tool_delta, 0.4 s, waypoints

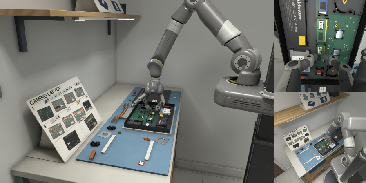R 111 535 1273, -2 100 0, -97 -2 24, 15, tips 0 -20 176, 30 125 157, 0 18 178, -30 122 159. Base. Camera 593, 1 32 95, 100 -2 0

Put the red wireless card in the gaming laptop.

R500500484500500500501t500500500i500500500m500500500r500503497 B500500500
